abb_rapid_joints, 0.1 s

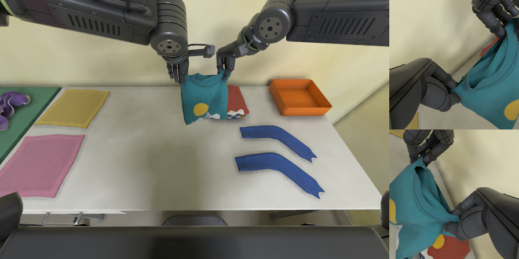R joints 126 39 -119 105 100 -45 27, 540 -93 1031, 0 0 -100, 80 60 0, 1, tips 16 31 104, 18 46 107, 3 44 107, -11 38 102, -23 40 92. L joints 132 22 -120 108 85 -62 87, 519 33 1031, 0 0 -100, -100 0 0, 0, tips 9 -34 103, 19 -42 106, 3 -42 107, -11 -38 102, -23 -40 92. Torso joints 650. Base. Head 0 54. Camera 127 -1 1310, 58 0 -81, 0 -100 0
T_ROB_R: MoveAbsJ [126.4,39.3,-119.3,104.6,100.0,-45.1,26.5], vmax, fine, tool0;
T_ROB_R: g_MoveTo 1.4;
T_ROB_R: Set_thumb [16.1,31.0,104.1];
T_ROB_R: Set_index [18.0,46.0,106.6];
T_ROB_R: Set_middle [3.1,44.1,107.4];
T_ROB_R: Set_ring [-10.7,38.4,102.4];
T_ROB_R: Set_little [-23.3,40.1,91.6];
T_ROB_L: MoveAbsJ [131.5,21.5,-120.0,108.2,84.7,-61.8,86.8], vmax, fine, tool0;
T_ROB_L: g_MoveTo 0.0;
T_ROB_L: Set_thumb [9.1,-33.5,103.1];
T_ROB_L: Set_index [19.1,-42.1,105.5];
T_ROB_L: Set_middle [2.6,-41.9,107.4];
T_ROB_L: Set_ring [-10.5,-38.2,102.0];
T_ROB_L: Set_little [-23.2,-39.7,91.9];
Set_torso [650.3];
Set_base [0.0,0.0,0.0];
Set_head [-0.1,54.3];

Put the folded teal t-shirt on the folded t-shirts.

T_ROB_R: MoveAbsJ [126.4,39.1,-119.3,104.6,99.9,-45.1,26.7], vmax, fine, tool0;
T_ROB_R: g_MoveTo 0.0;
T_ROB_R: Set_thumb [19.0,69.4,80.0];
T_ROB_R: Set_index [15.2,19.3,92.4];
T_ROB_R: Set_middle [4.6,27.5,97.6];
T_ROB_R: Set_ring [-10.3,38.7,101.9];
T_ROB_R: Set_little [-23.4,39.9,91.5];
T_ROB_L: MoveAbsJ [131.6,21.9,-120.1,108.4,84.6,-61.7,86.7], vmax, fine, tool0;
T_ROB_L: Set_thumb [18.4,-68.1,80.8];
T_ROB_L: Set_index [14.0,-17.8,91.7];
T_ROB_L: Set_middle [5.4,-26.7,97.3];
T_ROB_L: Set_ring [-10.4,-38.9,102.1];
T_ROB_L: Set_little [-23.4,-40.4,91.9];
Set_base [3.3,-44.5,0.0];
